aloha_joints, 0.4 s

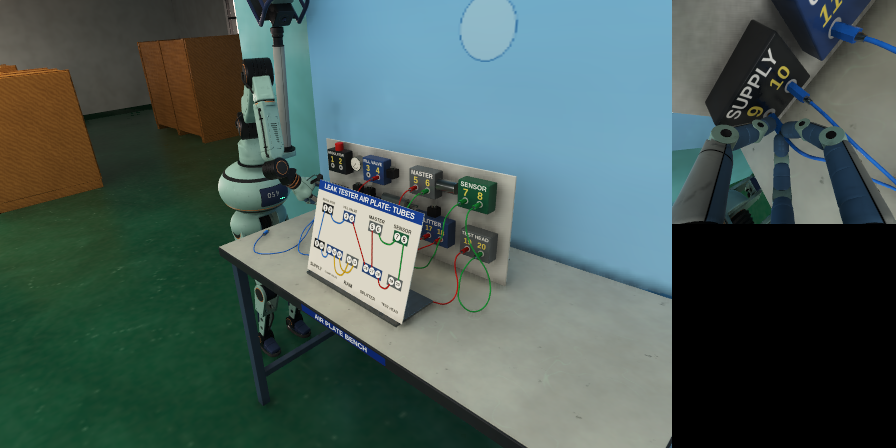R joints 24 42 115 63 54 9, 431 -4 111, 13 70 -70, 11 -71 -70, 8, tips 0 -19 147, 7 1 142, -9 1 143. Torso joints 318. Base. Camera 1667 -1032 738, -68 60 -41, 68 73 -7
[0.415, 0.730, 2.011, 1.094, 0.944, 0.156, 0.05, 0.000, -0.019, 0.147, 0.007, 0.001, 0.142, -0.009, 0.001, 0.143, 0.318, 0.000, 0.000, 0.000]

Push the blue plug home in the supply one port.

[0.395, 0.731, 2.018, 1.113, 0.935, 0.152, 0.12, 0.000, -0.019, 0.147, -0.014, -0.005, 0.126, 0.014, -0.004, 0.128, 0.318, 0.000, 0.000, 0.000]
